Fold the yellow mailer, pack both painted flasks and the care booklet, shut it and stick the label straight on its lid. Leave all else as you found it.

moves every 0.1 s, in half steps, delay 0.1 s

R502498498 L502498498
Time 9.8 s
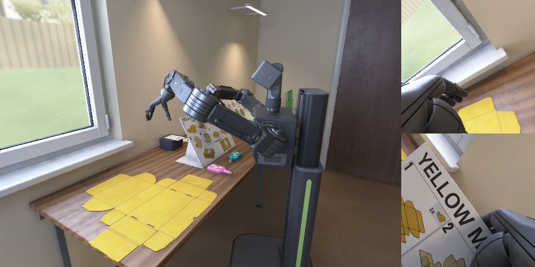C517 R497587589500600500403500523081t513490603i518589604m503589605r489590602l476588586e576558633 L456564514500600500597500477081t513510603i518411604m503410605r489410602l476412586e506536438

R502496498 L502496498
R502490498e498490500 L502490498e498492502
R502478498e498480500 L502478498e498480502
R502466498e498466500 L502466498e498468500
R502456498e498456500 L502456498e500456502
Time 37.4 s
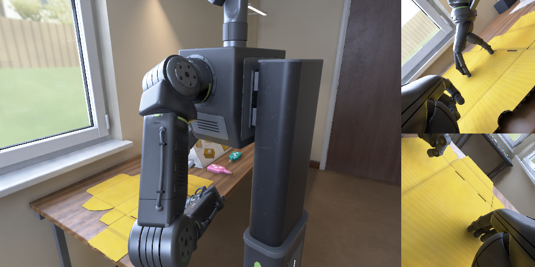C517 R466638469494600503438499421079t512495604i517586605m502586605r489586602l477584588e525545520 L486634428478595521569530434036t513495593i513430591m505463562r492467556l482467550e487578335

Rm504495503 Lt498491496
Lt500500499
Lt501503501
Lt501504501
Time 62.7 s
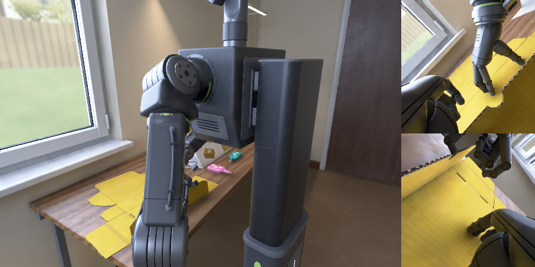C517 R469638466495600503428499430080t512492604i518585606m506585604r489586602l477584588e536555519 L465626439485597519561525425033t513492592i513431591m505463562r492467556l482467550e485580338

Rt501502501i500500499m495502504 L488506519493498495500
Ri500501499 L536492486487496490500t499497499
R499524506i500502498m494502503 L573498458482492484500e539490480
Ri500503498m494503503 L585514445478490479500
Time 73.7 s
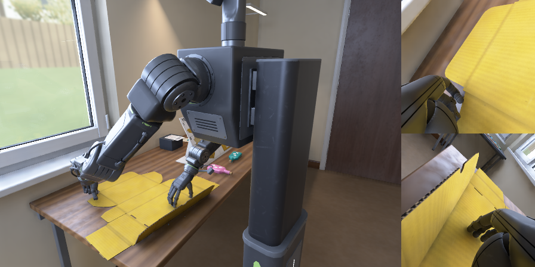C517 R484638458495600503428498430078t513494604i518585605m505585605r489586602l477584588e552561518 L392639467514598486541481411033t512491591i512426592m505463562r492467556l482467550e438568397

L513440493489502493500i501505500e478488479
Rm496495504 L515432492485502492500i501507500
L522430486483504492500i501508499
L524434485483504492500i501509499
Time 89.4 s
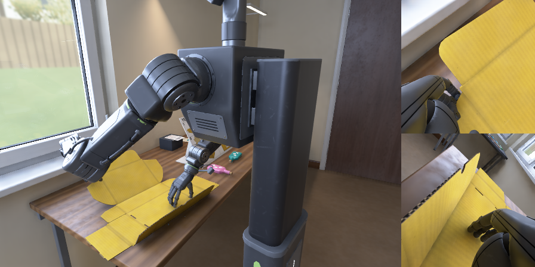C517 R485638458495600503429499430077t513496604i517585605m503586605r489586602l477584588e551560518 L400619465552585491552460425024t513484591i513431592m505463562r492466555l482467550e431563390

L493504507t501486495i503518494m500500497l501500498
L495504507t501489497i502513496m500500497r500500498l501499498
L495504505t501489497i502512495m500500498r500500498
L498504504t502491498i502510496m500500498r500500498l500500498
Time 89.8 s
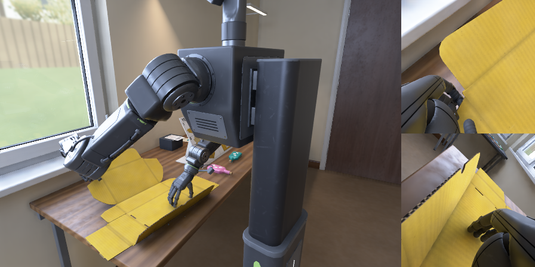C517 R485638458495600503429499430077t513496604i517585605m503586605r489586602l477584588e551560518 L399620466552585491552460425002t514469587i515446589m505463556r492466552l483466547e431562392

Lt502492498i502509497m500500498r500500498l500500498
Lt501493498i501508498m500500498r500500498
Lt501495498r500500498l500500498
Lt501494497i502509495m500499498r500500498
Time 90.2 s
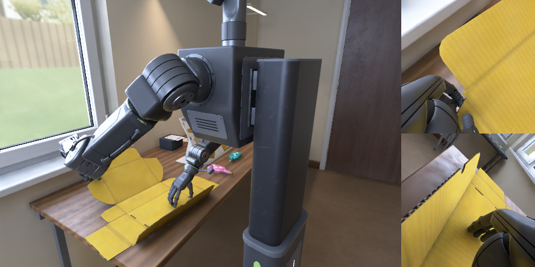C517 R485638458495600503429499430077t513496604i517585605m503586605r489586602l477584588e551560518 L399620466552585491552460425000t515464586i515449589m505463554r492466550l482466545e431562393

Lr500499498l500499498
Lt501490496i502513494
hold
Lr500499499l500499499
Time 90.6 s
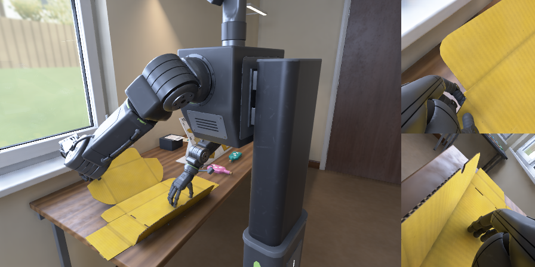C517 R485638458495600503429499430077t513496604i517585605m503586605r489586602l477584588e551560518 L399620466552585491552460425000t516464587i518450590m505462553r492466548l482466543e431562393

Lt501489495i501514492
hold
Rm494502502
hold
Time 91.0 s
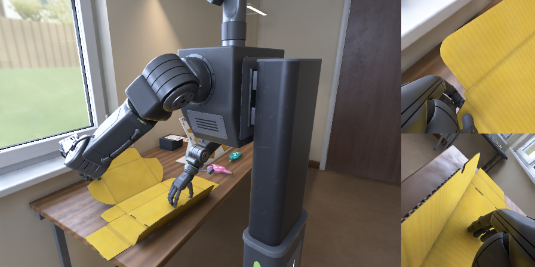C517 R485638458495600503429499430077t513496604i517585605m503586605r489586602l477584588e551560518 L399620466552585491552460425000t515464587i515450590m505462553r492465547l482465542e431562393

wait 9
Rm495502502
hold
hold
hold
Rm495502502 Lt502490495i503514490r499499500
Rm495502503
hold
hold
hold
hold
hold
hold
hold
Rm495503501
L502498500
L504484498502498498500
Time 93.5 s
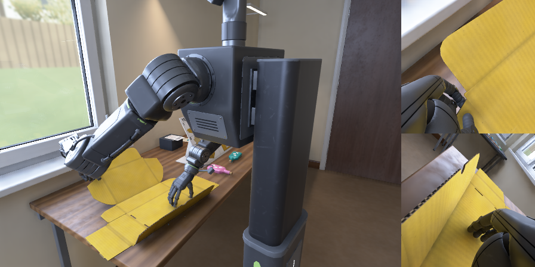C517 R485638458495600503429498430077t513496604i517585605m503586606r489586602l477584588e551560518 L399620466552585491552460425000t515464587i516450590m505462553r491464547l482465542e431562393

L507468495504496498500
L513454489506494499500e487498454
L520446482508496499500e481492435
L531440473510496499500e477484417
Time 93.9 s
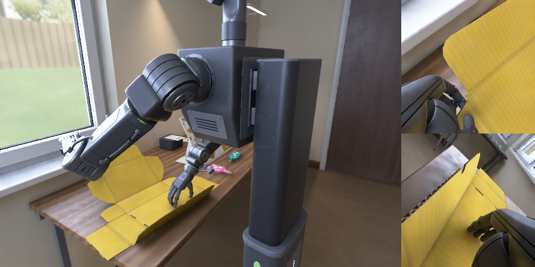C517 R485638458495600503429499430077t513496604i517585605m503586605r489586602l477584588e551560518 L401615465552585494554461425000t515465588i516451590m505462553r491464547l482465542e430562386

L540436464514496500500t502487494i503514490e483484405
L549432455516496498500
Rm496502501 L556434450520494498500
L565438443522492501500
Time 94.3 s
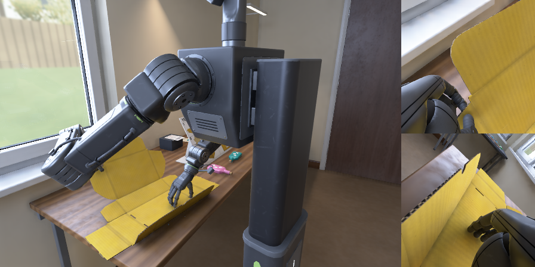C517 R485638458495600503429499430077t513496604i517585605m503586605r489586602l477584588e551560518 L408604460552585502556467424000t514464590i515452590m505462553r491464547l482465542e428560370

Rm496502502 L572446438526490503500t503487491i504515489
L578454435526490505500
Rm497502502 L581462431526488505500
Ri501501500 L585470429526488505500
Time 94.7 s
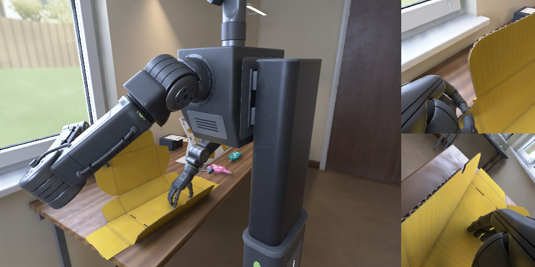C517 R485638458495600503429499430077t513496604i517585605m503586605r489586602l477584588e551560518 L419596450549586517562480424000t515464590i516452590m505462553r491464547l482465542e432558349

Rm497502502 L585480431524488503500
L580492435522490503500
L575502440520490502500
L573508444520490502500t502485490i503514491
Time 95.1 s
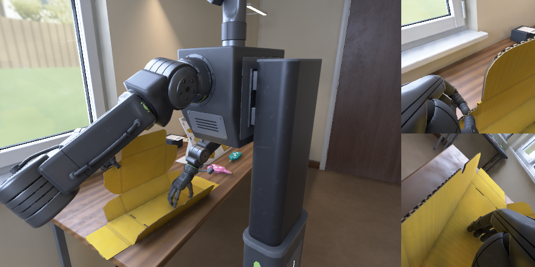C517 R485638458495600503429499430077t513496604i518586605m503586605r489586602l477584588e551560518 L433593439544584532568493427000t515465590i516452589m505462553r491464547l482465542e439551331

L557506456
L511500493502500498500
Rm497502503 L462496534488508497500t503483488i503514492
Ri500499501 L426496562481512494500
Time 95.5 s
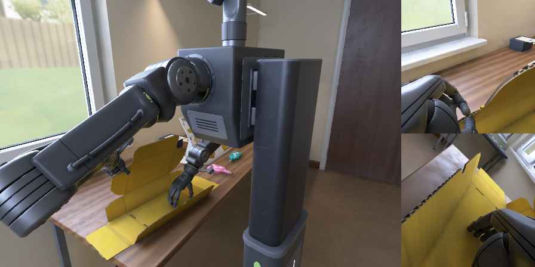C517 R485638458495600504429499430077t513496604i518586605m503586605r489586602l477584588e551560518 L439593434542582539570498429000t514466591i516453589m505462553r491464547l482465542e442548327

Rm498502503 L415500573477514493500
Ri500499500 L413506572475514493500
L415514571475514493500i503513493
Ri500502499 L422524565477512493500
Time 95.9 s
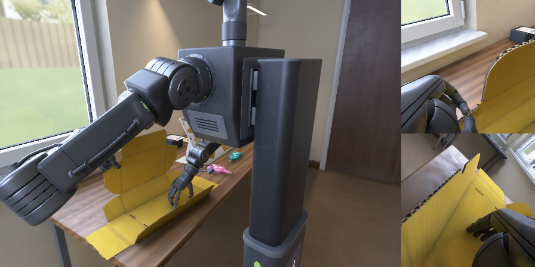C517 R485638458495600503428498430076t513496604i518583606m503586606r489586602l477584588e551560518 L426593445547585525564486425000t515465590i516453589m505462553r491464547l482465542e433556345

L429530560477512493500
Ri500504499 L433536555479510493500
Ri500504498 L442534548480510496500
Ri500504498m498501501 L462524532
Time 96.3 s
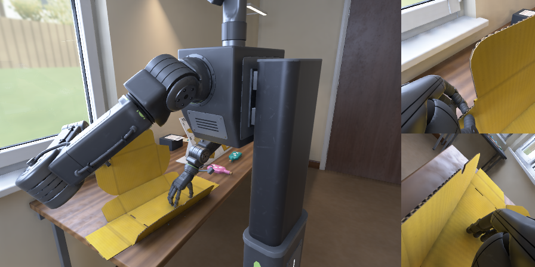C517 R485638458495600503428498430076t513496604i518584606m503586606r489586602l477584588e551560518 L414598454552585510558474423000t515465590i516453590m505462553r491464547l482465542e428559362

Ri500502499
Ri500501499 L493506505
Ri500502499
hold
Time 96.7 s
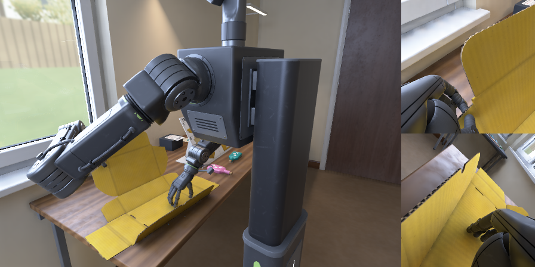C517 R485638458495600503428499430076t514496604i518584606m503586605r489586602l477584588e551560518 L411600457553585506556470423000t515465590i516453590m505462553r491464547l482465542e428559366

L500502500
Ri500503498 L514490487504498500500
Ri500504498 L532476471512496503500
Ri500504497 L549464455520492504500
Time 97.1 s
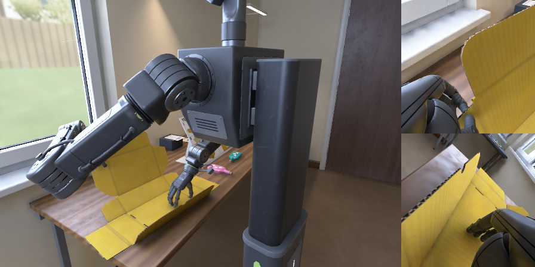C517 R484638458495600503428499430076t514496604i518584606m504586605r489586602l477584588e551560518 L413599456552585508558472423000t515465590i516453590m505462553r491464547l482465542e428559363

L563462447524490505500
Ri500503497 L572464438526490505500t503484487i503513493
Ri500501500m497500503 L578470433526488503500
Ri500499502 L583480429528488503500
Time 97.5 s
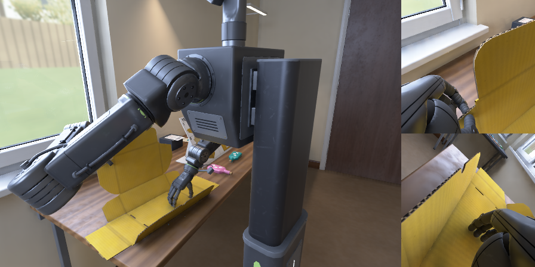C517 R485638458495600504428499430078t514496604i518588603m504586605r489586602l477584588e551560518 L423593446548585524564485424000t515464590i516453590m505462553r491464547l482465542e433556345

Ri500498502 L585492427528486501500
L585502429526488501500
L583510431524488501500
L580516437522490501500
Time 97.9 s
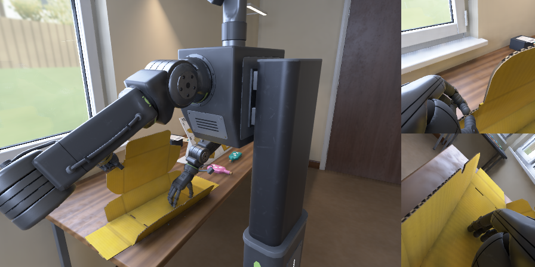C517 R485638458495600503428499430077t513496604i518586605m503586605r489586602l477584588e551560518 L437592435543581540570499428000t515465591i516452590m505462553r491464547l482465542e441547327

L573520442520490500500
L537512472508496499500
Rm498500502 L488496513494502497500
L446486548482510498500
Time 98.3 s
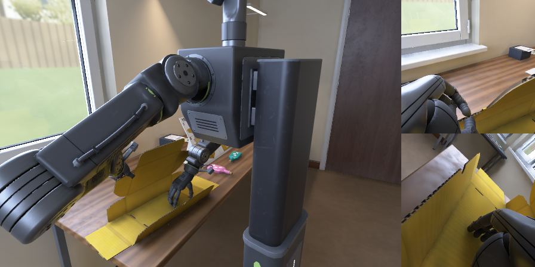C517 R485638458495600503428499430077t513496604i518586605m503586605r489586602l477584588e551560518 L444594429541578548572504431000t514466591i516453590m505462553r491464547l482465542e448545320

L422482565476512497500t503482485i502512494
L415488571474514495500
L415492571474516495500
L417500571474516495500
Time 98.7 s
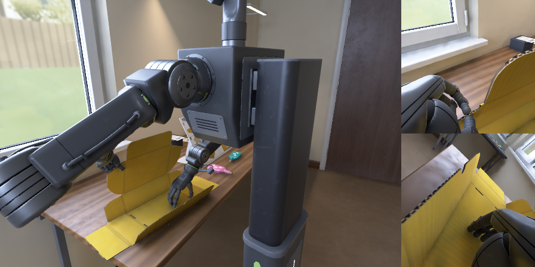C517 R485638458495600503428499430077t513496604i518586605m503586605r489586602l477584588e551560518 L431592440545583533567493426000t515465590i517453590m505462553r491464547l482465542e436549334

L417510571475516493500
L419520569475514493500
L424528566475514493500
L431534560476512495500
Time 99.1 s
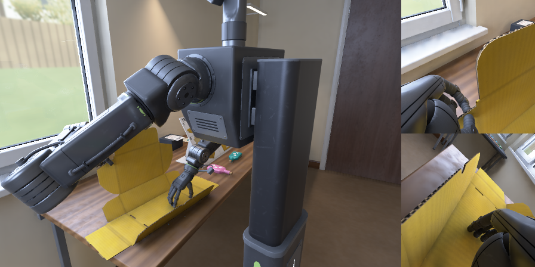C517 R485638458495600503428499430077t514496604i518586605m503586605r489586602l477584588e551560518 L418595451551584517560479423000t515464590i517452591m505462553r491464547l482465542e430556353

L435536557478510495500
L453530543482508498500
Rm498499502
L489506511
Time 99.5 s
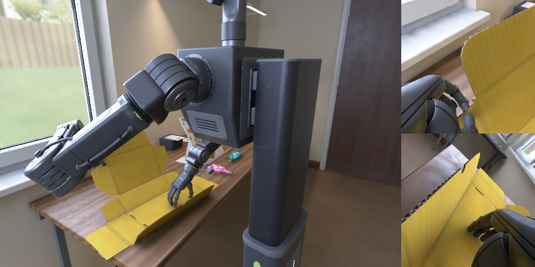C517 R484638458495600503428499430077t514496604i518586605m503586605r489586602l477584588e551560518 L410600458554584505555469423000t515464590i517452591m505462553r491464547l482465542e426558368

hold
hold
hold
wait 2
Rm499499502
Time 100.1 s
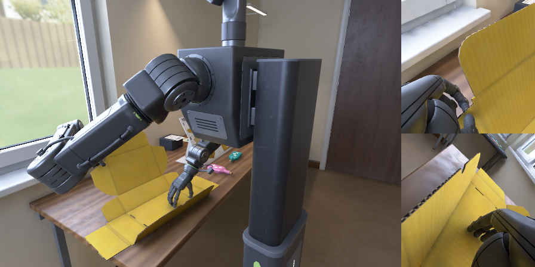C517 R484638458495600503428499430077t514496604i518585605m503586605r489586602l477584588e551560518 L409600458553584505556469423000t515464590i517452591m505462553r491464547l482465542e426558368

hold
hold
hold
hold
hold
Rm498499503
Ri500499500 Lt503483486
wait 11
Rm498498503
hold
hold
Ri500501500
hold
hold
hold
hold
hold
hold
hold
L500500500t503487489i501510495
Rm499498502 Lt501495497i500504499
Lt499500500i499500500
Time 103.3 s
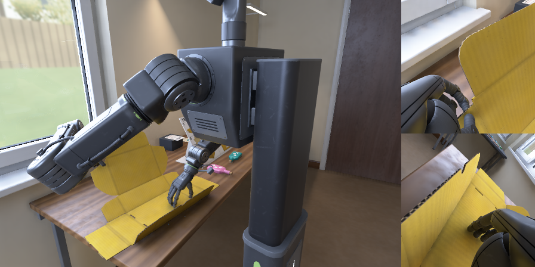C517 R484638458495600503428499430077t514496604i518586605m503586605r489586602l477584588e551560518 L409600458553584505556469423000t517465590i520452592m505462553r491464547l482465542e426558368

Lt498501500i497499499
Lt499502500i499498499
Lt499503500i499497500
Lt499508500i499494500m500500501r500501501l500501501
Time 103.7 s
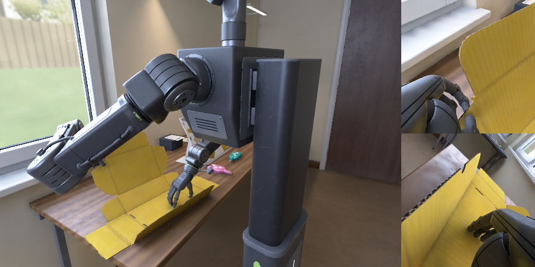C517 R484638458495600503428499430078t514496604i518586605m503586605r489586602l477584588e551561518 L409600458553584505556469423000t516466590i517450591m505462553r491464547l482465542e426558368

Lt499513500i498489500m500501505r500501504l501502502
Lt498517500i497485500m500500505r500501503l500501503
Lt498516501i497484503m500500505r500501506l501502504
Lt497512500m500500505r500501504l500501505
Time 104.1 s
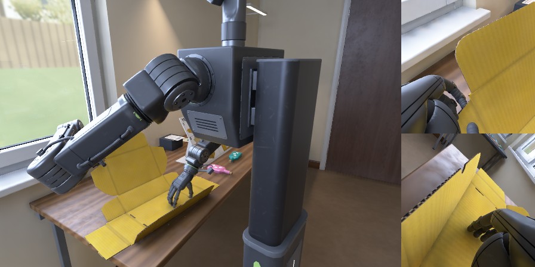C517 R484638458495600503428499430078t514496604i518586605m503586605r489586602l477584588e551561518 L409600458553584505555469423019t514481591i515437592m505463557r491465550l482466545e426558368

Lt498507500i499494501r500501504
L498498500t499503500i499500498m500500503r500500502
L494490503500502504500t501501500l501500501
L488480503499504506500i500502498m500500501
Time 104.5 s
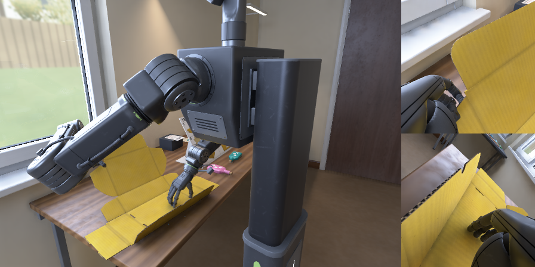C517 R484638458495600503428499430078t514496604i518586605m503586605r489586602l477584588e551561518 L409600458553585505555469423032t512490591i513429593m505463562r491466555l482467549e426558369

L477474489501514510500i500501499
L465474470503524512500
L457478451506532515500
Rm499498503 L456484443506538517500
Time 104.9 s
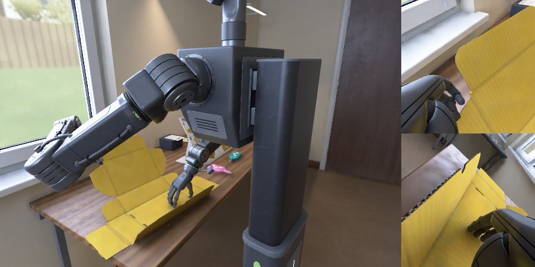C517 R484638458495600503428499430078t514496604i518586605m503586605r489586602l477584588e551561518 L405596456548588501550473418031t513490591i513431591m505463562r491466555l482468550e425555367

L463496441508540519500
L470510444506540521500
L474520447505538523500
Rt501501500 L478524447505538525500
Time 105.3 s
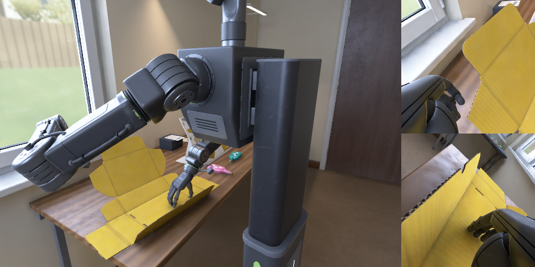C517 R484638458495600503428499430078t514496604i518586605m503586605r489586602l477584588e551561518 L398596446538592495533481407031t513490591i513431591m505463562r491466555l482468550e424552361

L478524447507538525500
L480526447507538525500
L484536450509538523500
L490550448509538523500
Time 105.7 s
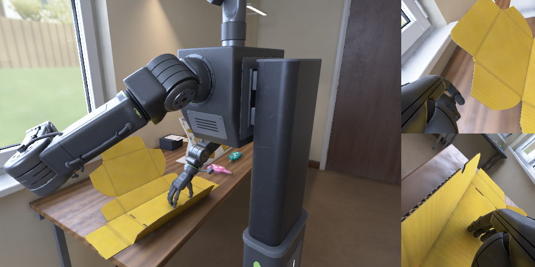C517 R484638458495600503428499430078t514496603i518586605m503586605r489586602l477584588e551561518 L395599438524597492516488402031t513490591i513431591m505463562r491466555l482468550e425552356

L496564449512538521500
L500574450512538521500
L502578450514538522500
L503574454514536522500
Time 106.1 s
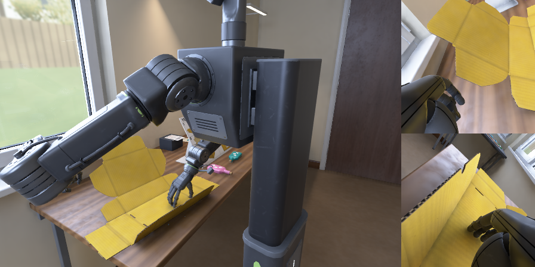C517 R484638458495600503428499430078t514496603i518586605m503586605r489586602l477584588e551561518 L393611429508600495492496400031t513490591i513431591m505463562r491466555l482468550e429554350

L502554466510526515500
hold
hold
hold
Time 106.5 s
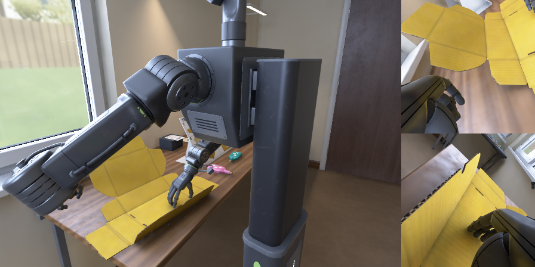C517 R484638458495600503428499430078t514496603i518586605m503586605r489586602l477584588e551561518 L393619423500600500479500402031t513490591i513431591m505463562r491466555l482468550e432556348

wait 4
L502500502
hold
hold
hold
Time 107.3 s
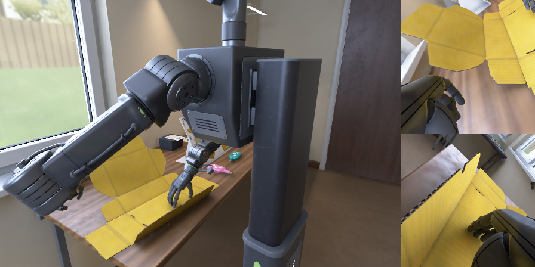C517 R484638458495600503428499430078t514496603i518586605m503586605r489586602l477584588e551561518 L393619424500600500479500402031t513490591i513431591m505463562r491466555l482468550e432556348

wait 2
Li500499500
Lt501503505i500496506m500500507r500501502l500500501
Rt501501500 Lt501508511i502489512m499492525r500502515l501502508
Rm500498502 Lt500515512i503484511m498469539r498484539l500495528
Lt498516507i504487506m498450533r496458544l496471539
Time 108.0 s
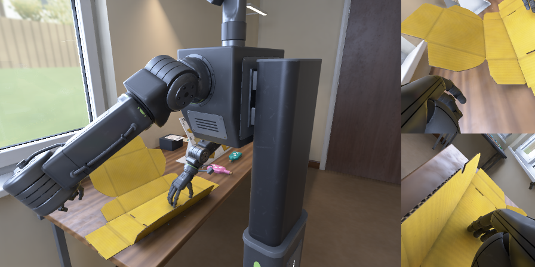C517 R484638458495600503428499430078t514496603i518586605m503586605r489586602l477584588e551561518 L393619424500600500479500402050t514499601i514418603m504455589r491467574l483470561e432556348

Lt501511502i504495502m499462518r498447529l492447527
Lt500504500i502498500m500477502r500459508l495451508
Lt500502500m500490500r501480499l498474497
Ri500499500 Lr501491499l500490496
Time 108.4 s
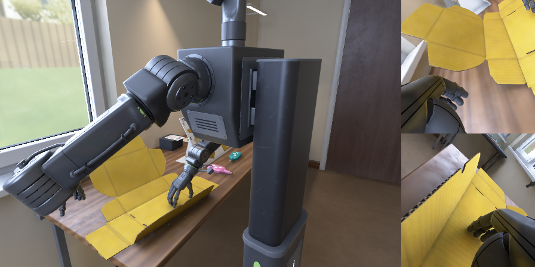C517 R484638458495600503428499431078t514496603i518586605m504586605r489586602l477584588e551561518 L393619424500600500479500402081t513510604i517412604m503414605r489414603l477416588e432556348

Rt500501500m499498503 Lm500496500l500496498
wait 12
Rm500497503
hold
hold
hold
hold
hold
hold
Rt499501500
hold
hold
hold
hold
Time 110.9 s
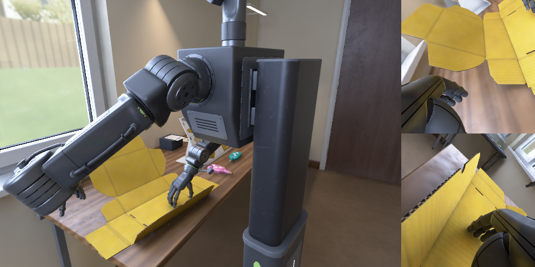C517 R484638458495600503428499431077t514496603i518585605m503586605r489586602l477584588e551561518 L393619424500600500479500402081t513510603i517411604m503410605r490409602l477412586e432556348

hold
hold
hold
hold
hold
hold
hold
hold
hold
Rm499497503
hold
hold
hold
hold
hold
hold
hold
hold
hold
Rm500497503
hold
hold
hold
hold
hold
hold
Rt499501500
hold
hold
hold
hold
hold
hold
hold
hold
hold
Rt498502500
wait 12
Rm500496503
hold
hold
hold
hold
hold
R503524506 L500500502
R503524510 L499500506 B498502500
R502524516 L499500512 B496504500
R501524522 L498500518 B494506500
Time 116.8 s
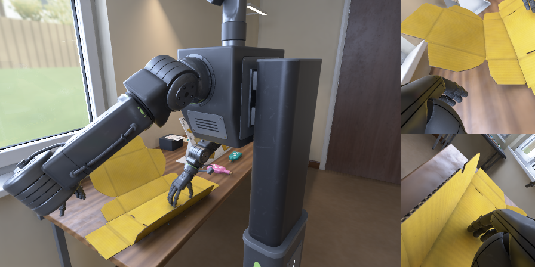C517 R484638458495600503428499431077t514496603i518585605m503586605r489586602l477584588e552560517 L393619424500600500479500402081t513510603i517411604m503410605r490409602l477412586e432556347

R501524526 L497500522 B492508500
R500524532 L497500528 B491509499
R500524536 L498500532 B490510499
R500526538 L498500536 B490511499
